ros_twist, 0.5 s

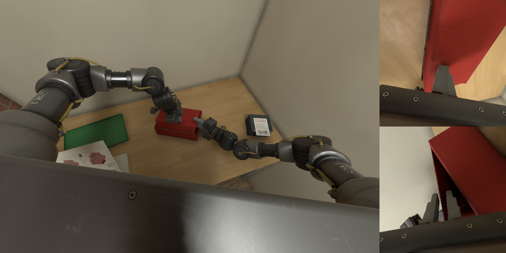R 531 33 899, 56 80 -22, -35 -1 -94, 16. L 508 117 930, 16 -22 -96, 98 -3 17, 0. Base. Head 8 60. Camera 117 9 1564, 49 7 -87, 14 -99 0

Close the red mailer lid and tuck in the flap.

right_twist: {linear: {x: -0.031, y: -0.047, z: 0.017}, angular: {x: 0.01, y: 0.00, z: 0.00}}
right_gripper: {position: 0.021}
left_twist: {linear: {x: -0.001, y: 0.000, z: -0.007}, angular: {x: 0.02, y: 0.01, z: 0.00}}
left_gripper: {position: 0.000}
cmd_vel: {linear: {x: 0.000, y: 0.000}, angular: {z: 0.000}}
head: {pan: 0.00, tilt: 0.00}
